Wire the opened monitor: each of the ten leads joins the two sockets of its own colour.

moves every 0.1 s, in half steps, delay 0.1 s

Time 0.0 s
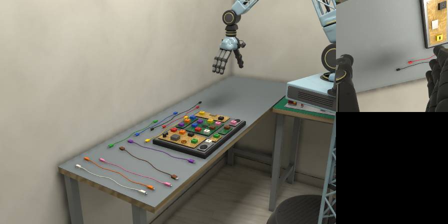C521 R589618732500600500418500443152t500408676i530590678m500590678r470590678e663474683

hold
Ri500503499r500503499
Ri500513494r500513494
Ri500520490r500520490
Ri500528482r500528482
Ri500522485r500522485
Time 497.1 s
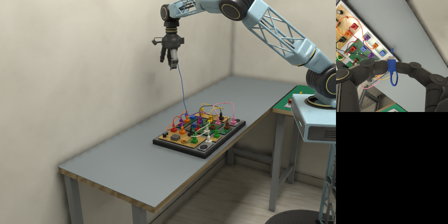C521 R506606690500600500480500598010t500481657i530626656m500515659r470622659e569519594

R509492508
R517490518
R522490526500498500500
R528490539
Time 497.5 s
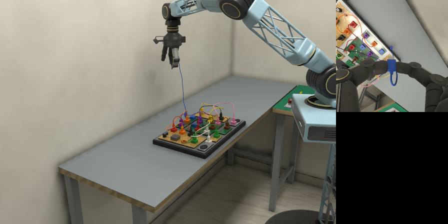C521 R509605692500600500480500598010t500481657i530626656m500515659r470622659e570519595

R536490549e502498531
R544490561e504500537
R551490569500498500500e507498544
R560490581e508498554
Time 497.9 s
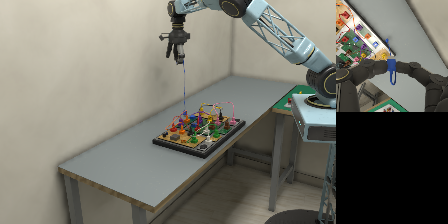C521 R518603705500600500478500598010t500481657i530626656m500515659r470622659e571518604

R567490591500498500500e509500563
R573492602e512504572
R577496607500498500500e514506578
R576504603e512512578
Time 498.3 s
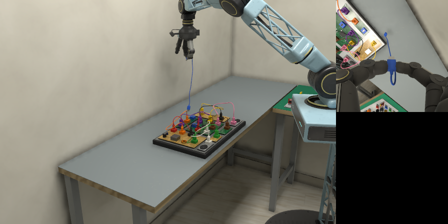C521 R533601726500600499477501597010t500481657i530626656m500515659r470622659e573518619

R569514595502498499500e510516573
R560522581e509518563
R553524567e507516552
R541528545e504514537
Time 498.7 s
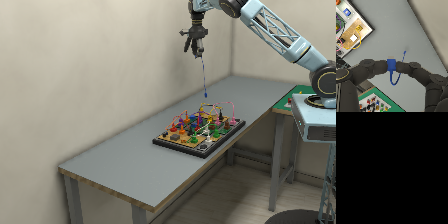C521 R544604743500600499476501597010t500481657i530626656m500515659r470622659e575521631

R529532524501498502500e500510519
R517534500500494500500e498502501
R511536482502492499500e495496485
R497540461502488499500
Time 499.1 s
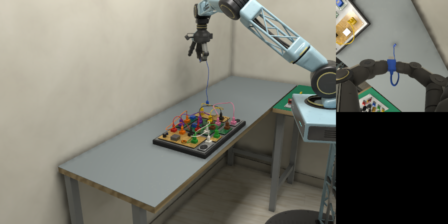C521 R550613746500600499472501596010t500481657i530626656m500515659r470622659e575523635

R487546439502484499500
R477548421501480497500
R472548406502476493500e482488424
R469544397506472487500e476494407
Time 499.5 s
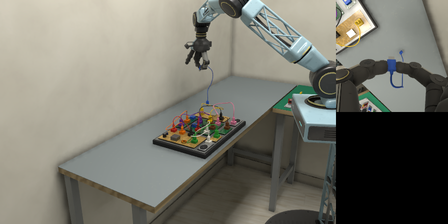C521 R547621733501600500461500592010t500481657i530626656m500515659r470622659e574520627

R467544391509468484500e476498394
R467550391512466481500
R469556397514466480500
R471562404516468480500
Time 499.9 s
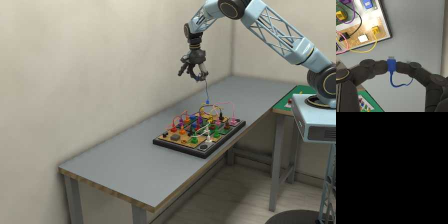C521 R541632710511599510441499580010t500481657i530626656m500515659r470622659e570519605

R474564414517470481500e472534395
R476566424518472483500
R479564433519476483500
R484558446520482485500
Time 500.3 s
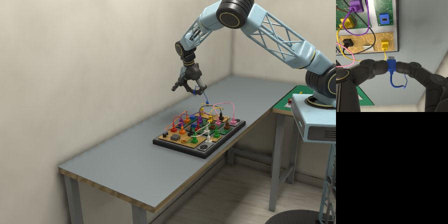C521 R536645693520595526424498565010t500481657i530626656m500515659r470622659e565525584

R487554456518486485500
R491550467513490489500
R494546477508494493500
R495538487506498498500e486536477
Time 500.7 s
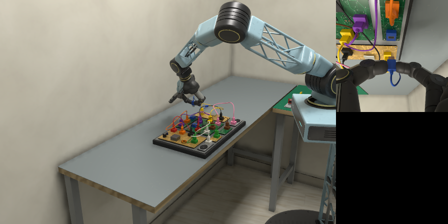C521 R534656685526589539418498558010t500481657i530626656m500515659r470622659e560537568

R497532492e489526487
R499520496e494514496
R500512500
hold
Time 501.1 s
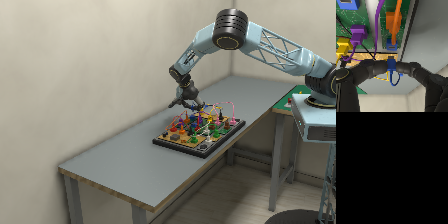C521 R533662683526588540418498557010t500481657i530626656m500515659r470622659e558543565

R500502500
hold
hold
R499504498
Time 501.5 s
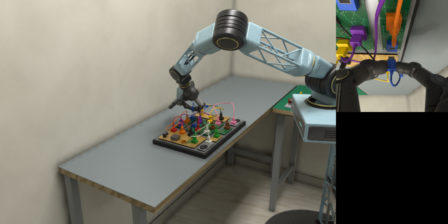C521 R533663684526588540418498557010t500481657i530626656m500515659r470622659e558543565

R501510497
R503516497499498503500
R503520497
R504518499
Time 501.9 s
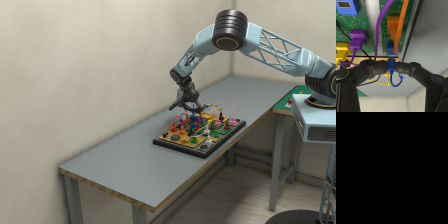C521 R534665683524588540418497557010t500481657i530626656m500515659r470623659e557543565

R502518499
R502512499
R502508499
R500504500
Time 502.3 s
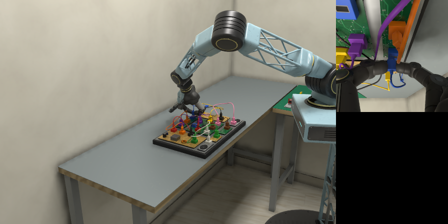C521 R534668683524588540418497557010t500481657i530626656m500515659r470623659e557544566

hold
R500504500
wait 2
R499500503
R499498503
R498498505
R495498504
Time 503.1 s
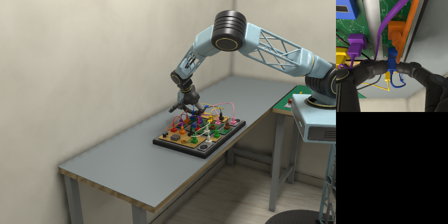C521 R534668683524588540418497557010t500481657i530626656m500515659r470623659e557544567

R495502504
R497508503
R501514502
R501520502
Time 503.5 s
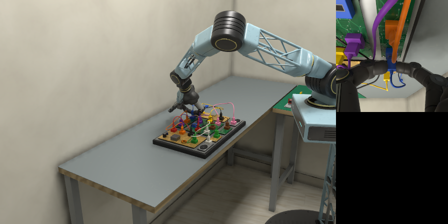C521 R533668684524588540418497557010t500481657i530626656m500515659r470623659e556544567

R501522502
R501522504
R501518502
R501516502
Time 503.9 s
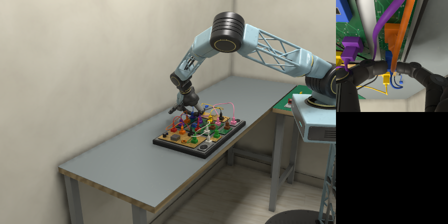C521 R533671684524589540417497556010t500481657i530626656m500515659r470623659e555545568

hold
hold
R501510502t500497501i500499501m500505501r500503497
R501504502t500492501m500510501
Rt500487502m500516501
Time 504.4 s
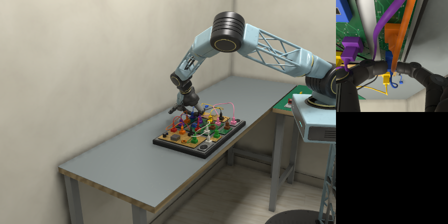C521 R533671684524589540418497556010t500481657i530626656m500515659r470623659e556545568

R501502502t500486502m500515501
R499498498t500489500m500506500
R499494496t500492500m500499500
R496486493501500502500t500496500
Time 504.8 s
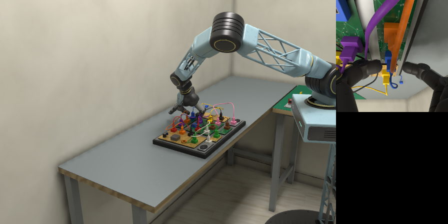C521 R533671684524589540418497557039t500468658i530625657m500530660r470622659e555545568

R492476490499500503500t500498500e509484490
R488458485492500507500t500501500e520460502
R487444481484500510500t500502500
R488438483479502513500t500503500
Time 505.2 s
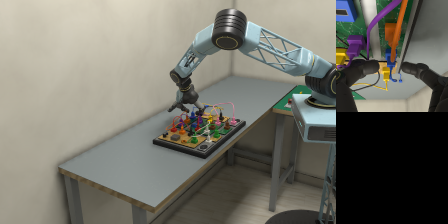C521 R532666682522590538417497556039t500465658i530625657m500527660r470622659e558541567

R488442485477502514500t500504500
R492456488481500511500t500504500
R496472493486500507500
R497488497
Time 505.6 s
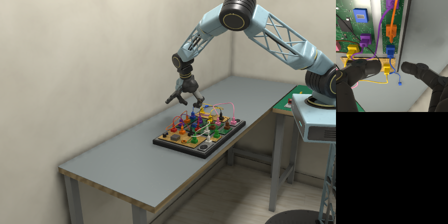C521 R529654678513596523418498557035t500469658i530625657m500527660r470622659e567523577

hold
Rt500501500
R500500500
R500498500m500498500r500502498
R500484500m500499500
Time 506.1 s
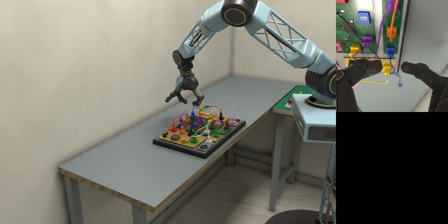C521 R529653678513597521418498557033t500470658i530625657m500527660r470622659e567523578

R500466500t500505498i500498502m500491497r500501499
R503440501500502500500t500501500i500499500m500499500r500503497e521478488
R504420507500508500500t500503499m500495499r500503497e526472489
R508420518498520501500t500500501i500501499m500503502r500505496e516480499
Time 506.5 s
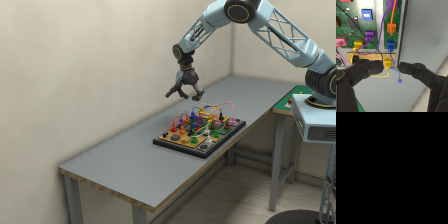C521 R529643678513597521419498558026t500472657i530623659m500522659r470621660e570520577

R514438533496536501500i500505496m500502501
R519474550497558503500i500505496
R528502564495574504500r500501499
R534520573496584506500e451556566
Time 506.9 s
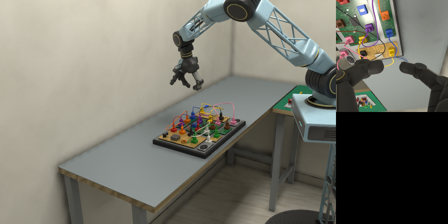C521 R532633685516598515442497581028t500473658i530625657m500524660r470625656e571519579

R535528577496588508500e453560573
R534534575498588507500e459558578
R534538575499588509500e467554581
R535544577501588508500e470554580
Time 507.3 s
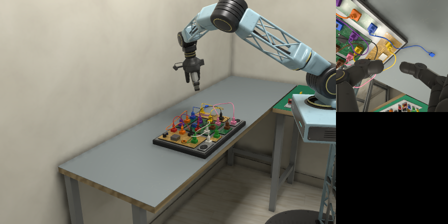C521 R540640703516599500511499599028t500473658i530623658m500524660r470625657e559533598

R534550575501588508500e476554578
R532554576503588509500e482554576
R534556575504588507500e484556571
R534556575506588506500e487556568
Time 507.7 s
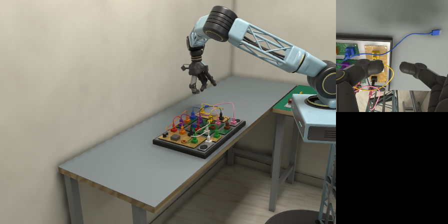C521 R547652719508599493570499572028t500473658i530623658m500524660r470625657e554546615

R534558573506588506500e490556563
R536558572508588506500e491558560
R534558573510588503500e494558555
R531558572509586501500e495562553
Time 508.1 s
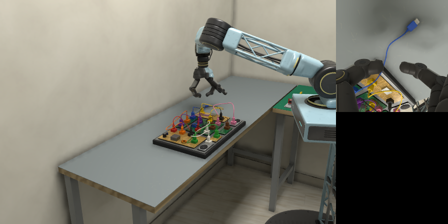C521 R553662733502600494598499522028t500473658i530623658m500524660r470625657e553555625

R530558568509582501500e498560549
R526552557506568500500e499554540
R519544542506550500500e500544530
R510534524504530501500e499530515
